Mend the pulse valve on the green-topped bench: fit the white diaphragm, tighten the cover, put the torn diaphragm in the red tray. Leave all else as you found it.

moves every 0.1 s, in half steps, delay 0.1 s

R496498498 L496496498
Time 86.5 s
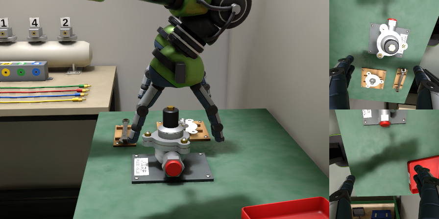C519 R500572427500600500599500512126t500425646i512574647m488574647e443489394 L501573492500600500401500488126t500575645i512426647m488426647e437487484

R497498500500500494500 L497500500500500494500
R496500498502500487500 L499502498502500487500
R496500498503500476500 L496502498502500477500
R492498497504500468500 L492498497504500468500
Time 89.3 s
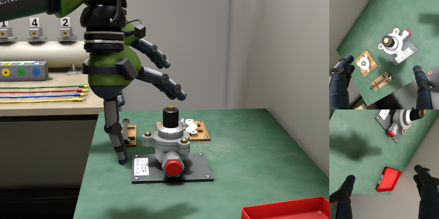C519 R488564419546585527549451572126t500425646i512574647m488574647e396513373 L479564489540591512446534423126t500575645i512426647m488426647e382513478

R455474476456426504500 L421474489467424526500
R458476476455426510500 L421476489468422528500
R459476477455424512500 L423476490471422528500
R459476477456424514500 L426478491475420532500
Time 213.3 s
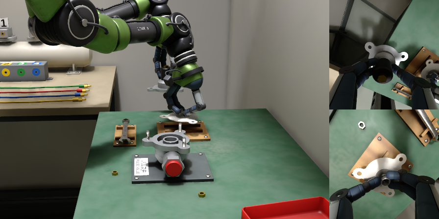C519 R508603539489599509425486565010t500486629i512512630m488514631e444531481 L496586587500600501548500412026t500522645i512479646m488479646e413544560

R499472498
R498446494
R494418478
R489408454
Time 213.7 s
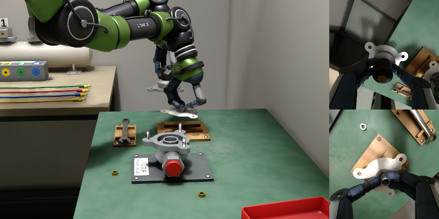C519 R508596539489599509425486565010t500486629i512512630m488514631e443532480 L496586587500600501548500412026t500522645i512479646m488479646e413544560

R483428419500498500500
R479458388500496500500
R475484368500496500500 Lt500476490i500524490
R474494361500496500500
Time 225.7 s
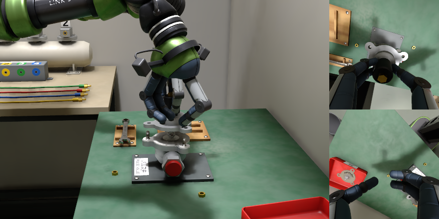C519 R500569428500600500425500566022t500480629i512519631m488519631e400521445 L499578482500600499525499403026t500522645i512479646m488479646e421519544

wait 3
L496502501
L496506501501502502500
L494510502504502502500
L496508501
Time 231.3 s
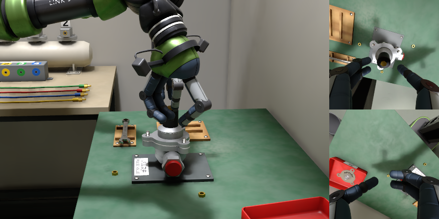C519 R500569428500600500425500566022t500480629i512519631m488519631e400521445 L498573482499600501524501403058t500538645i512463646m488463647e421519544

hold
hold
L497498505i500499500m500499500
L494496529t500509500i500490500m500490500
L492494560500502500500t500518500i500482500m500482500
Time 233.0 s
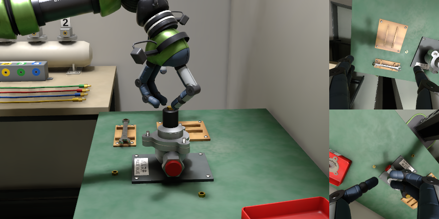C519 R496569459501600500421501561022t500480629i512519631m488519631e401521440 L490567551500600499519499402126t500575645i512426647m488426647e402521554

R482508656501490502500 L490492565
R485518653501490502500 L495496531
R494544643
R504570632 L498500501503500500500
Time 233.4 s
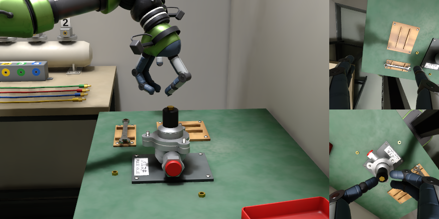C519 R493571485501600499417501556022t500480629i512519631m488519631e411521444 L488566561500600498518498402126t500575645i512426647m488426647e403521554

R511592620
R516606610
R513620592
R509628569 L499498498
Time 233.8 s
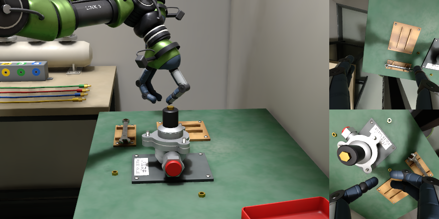C519 R495587506500600499417501555022t500480629i512519631m488519631e422520455 L488566562500600499518499402126t500575645i512426647m488426647e403521554

R506618540
R502598517
R500560503
R499528498
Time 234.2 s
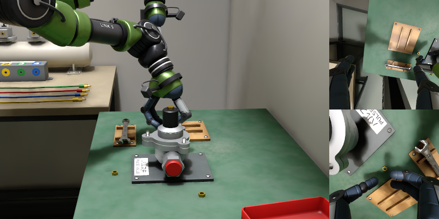C519 R496607513500600500417500555022t500480629i512519631m488519631e428518463 L488566562500600499518499402126t500575645i512426647m488426647e403521554

hold
hold
R497500497
hold
hold
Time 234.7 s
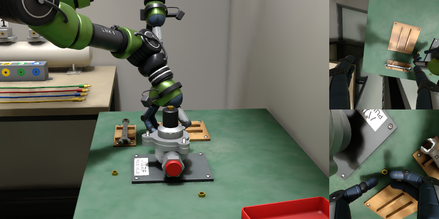C519 R496609513500600500417500555022t500480629i512519631m488519631e428518463 L488566562500600499518499402126t500575645i512426647m488426647e403521554

hold
R500500497 L499498496
hold
hold
hold
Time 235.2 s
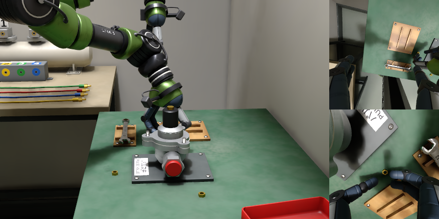C519 R496609512500600500417500555022t500480629i512519631m488519631e428518463 L488566561500600499518499402126t500575645i512426647m488426647e403521554

R497498497
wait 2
R499510498500498500500
R499522498
R499528498502496499500
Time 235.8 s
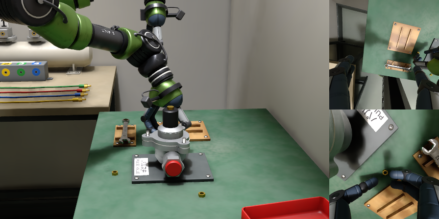C519 R496610512500600500416500555022t500480629i512519631m488519631e429518464 L488566561500600499518499402126t500575645i512426647m488426647e403521554

R499526498502496499500
R497520497
R497514497
R499512498
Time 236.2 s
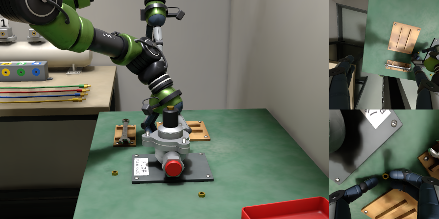C519 R496614512500600500415500553022t500480629i512519631m488519631e430517465 L488566561500600499518499402126t500575645i512426647m488426647e403521554

R499510498
hold
hold
hold
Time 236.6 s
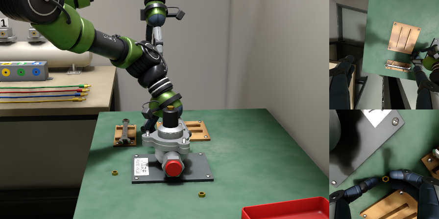C519 R496616512500600501415500553022t500480629i512519631m488519631e430517466 L488566561500600499518499402126t500575645i512426647m488426647e403521554

Rt500504500i500496500m500495500
Ri500495500
Rt500505500i500495500m500495500
Rt500505500i500495500m500495500
Rt500505500i500495500m500495500
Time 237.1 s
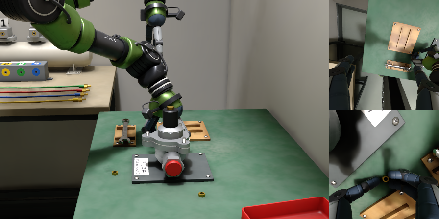C519 R496616512500600501415500553013t500484629i512515631m488514631e430517466 L488566561500600499518499402126t500575645i512426647m488426647e403521554

Rt500505500i500495500m500495500
Rt500505501i500495500m500495500
Rt500505501i500495500m500495500
Rt500505500i500495500m500495500
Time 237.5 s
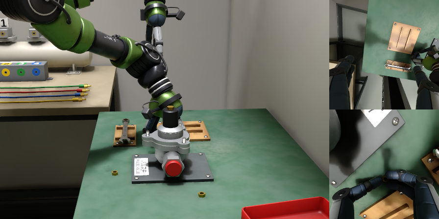C519 R496616512500600501415500553002t500490630i512509631m488509631e430517466 L488566561500600499518499402126t500575645i512426647m488426647e403521554

Rt500502498i500498498m500498498
Rt500503497i500497497m500497497
Ri500498497
Rt500504498i500496498m500496498
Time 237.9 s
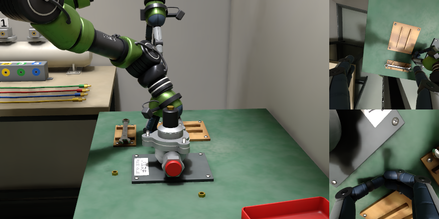C519 R496616512501600501415500553000t500492629i512508630m488508631e430517465 L488566561500600499518499402126t500575645i512426647m488426647e403521554

Rm500495498
R497498500
R497494500t500506498i500495498
R499490498
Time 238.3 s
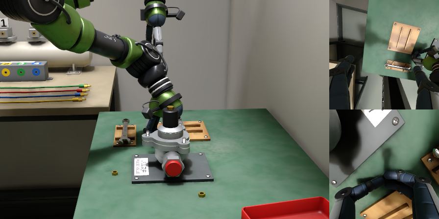C519 R496616512500600501415500553000t500492629i512508631m488507631e430517465 L488566561500600499518499402126t500575645i512426647m488426647e403521554

R499484498t500507496i500494497m500494497
R499478498
R499470498t500508494i500493496m500493496
R497468497
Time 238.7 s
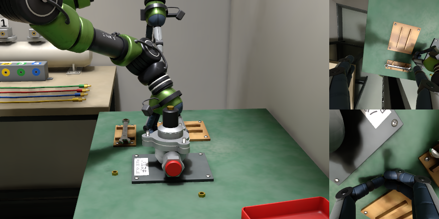C519 R496613512501600501415500553000t500492630i512508631m488507631e429518464 L488566561500600499518499402126t500575645i512426647m488426647e403521554

R497474497
Rt500509493i500492495m500492495
hold
hold
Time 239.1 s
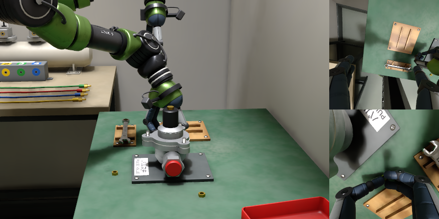C519 R496609512500600501415500553000t500492629i512508631m488507631e428518462 L488566561500600499518499402126t500575645i512426647m488426647e403521554

hold
R497480500
R497456500
R497428500
R499410496
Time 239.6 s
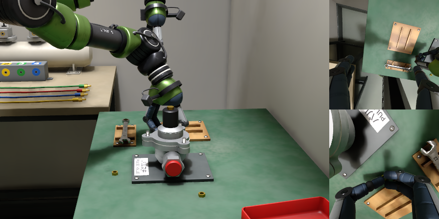C519 R496605512501600501415500553000t500492629i512508631m488507631e426519460 L488566561500600499518499402126t500575645i512426647m488426647e403521554

R504408483500502500500
R514416467498506501500
R523442448498510501500
R530468434500514500500
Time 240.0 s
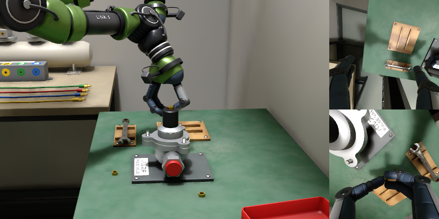C519 R497590509500600501416500555000t500492629i512508631m488507631e423520456 L488566561500600499518499402126t500575645i512426647m488426647e403521554

R532488424500516500500
R531496426500514500500
R524504439500512500500
R516512460
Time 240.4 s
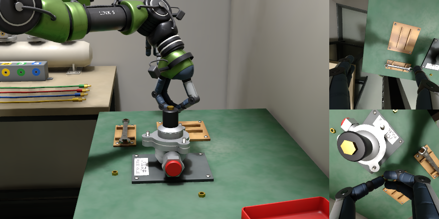C519 R503588497500600501421500562000t500492629i512508631m488507631e423520453 L489566561500600499518499402126t500575645i512426647m488426647e403521554

R507516478499504498500
R503516492
hold
hold
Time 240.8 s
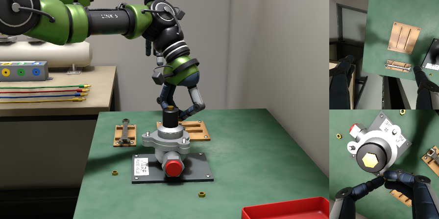C519 R505590493500600500423500564000t500492629i512508631m488507631e423520453 L488566561500600499518499402126t500575645i512426647m488426647e403521554

hold
hold
R497504497
R497508497
R497508500
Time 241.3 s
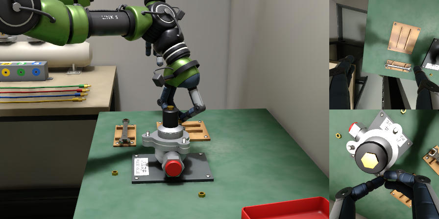C519 R505591493500600500423500564000t500492629i512508631m488507631e423520453 L488566561500600499518499402126t500575645i512426647m488426647e403521554

R496504501
hold
R494500500
R496500498
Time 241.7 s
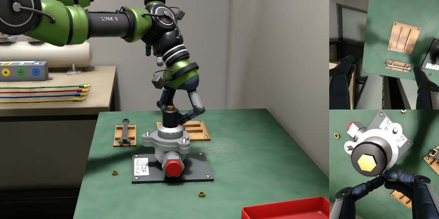C519 R504592493501600500423500564000t500492629i512508631m488507631e423520453 L488566561500600499518499402126t500575645i512426647m488426647e403521554

R497500497
R499500496
hold
R500500497
R500500500
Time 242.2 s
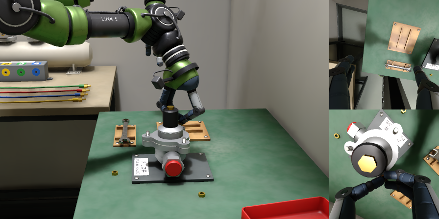C519 R505592493501600500423500564000t500492629i512508631m488507631e423520453 L488566561500600499518499402126t500575645i512426647m488426647e403521554

hold
R498500501 L499500498
R496500501
R494500500
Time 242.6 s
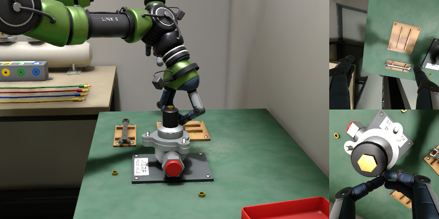C519 R505593493501600500423500564000t500492629i512508631m488507631e423520453 L488566561500600499518499402126t500575645i512426647m488426647e403521554

R496500495
hold
R499500496
R500500497
R502500499
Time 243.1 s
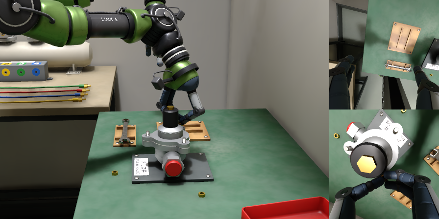C519 R505593493501600500423500564000t500492629i512508631m488507631e423520453 L488566561500600499518499402126t500575645i512426647m488426647e403521554

R500500500
R499502498
R497504500
R497504500
R499506498
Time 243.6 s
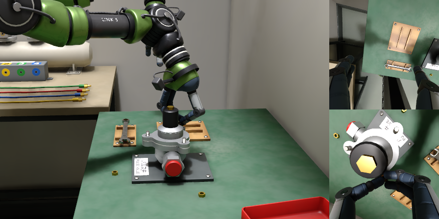C519 R505593493501600500423500564000t500492629i512508631m488507631e423520453 L488566561500600499518499402126t500575645i512426647m488426647e403521554

hold
R497506497t500507496i500494497m500493496
Rt500502499i500498499m500498499
Rt500499500i500501500m500501500
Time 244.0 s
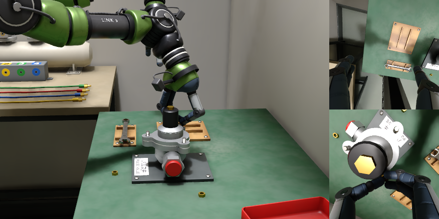C519 R505593493501600500423500564000t500492629i512508631m488508631e423520453 L488566561500600499518499402126t500575645i512426647m488426647e403521554

Rt500498500i500502500m500502500
Rt500496500i500504500m500504500
Rt500494501i500505500m500505500
Rt500488502i500509500m500509500
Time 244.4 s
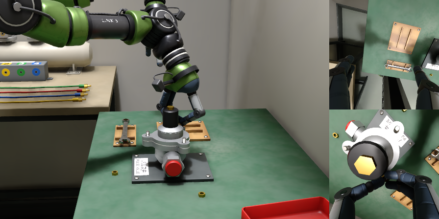C519 R505594493501600500423500564002t500491628i512510631m488510631e423520453 L489566561500600499518499402126t500575645i512426647m488426647e403521554

R497500500t500488502i500507500
Rt500493501
Rt500498500
R499496498t500501500
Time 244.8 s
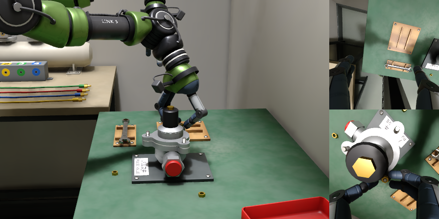C519 R505594493501600500423500564021t500479630i512518631m488518631e423520453 L488566561500600499518499402126t500575645i512426647m488426647e403521554

R499490498
R499480498t500501500
R497464500
R497452500
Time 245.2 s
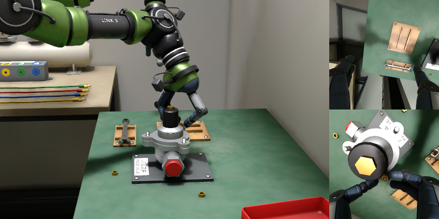C519 R505592493501600500423500564021t500480630i512518631m488518631e423520453 L489566561500600499518499402126t500575645i512426647m488426647e403521554

R497460500
R499476498
hold
hold
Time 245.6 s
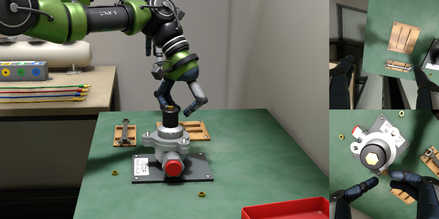C519 R504587493501600500423500564020t500481630i512518631m488518631e422520452 L488566561500600499518499402126t500575645i512426647m488426647e403521554

hold
R492476507t500499500i500501500m500501500
R481452511500502500500
R453438509500506500500
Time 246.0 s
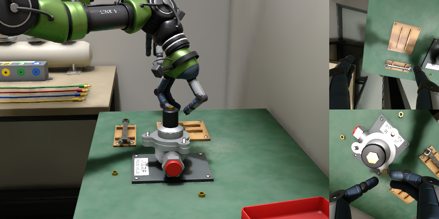C519 R504583494501600500423500564021t500480630i512519631m488519631e422520452 L489566561500600499518499402126t500575645i512426647m488426647e403521554

R421444500500510500500
R393470484500516500500
R377498469501520502500
R379530452501520502500
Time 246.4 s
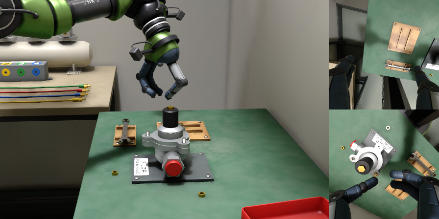C519 R488577492501600500429500570022t500480630i512519631m488519631e412521445 L488566561500600499518499402126t500575645i512426647m488426647e403521554

R389550440501516502500
R409570428
R427584423498504501500
R447604432
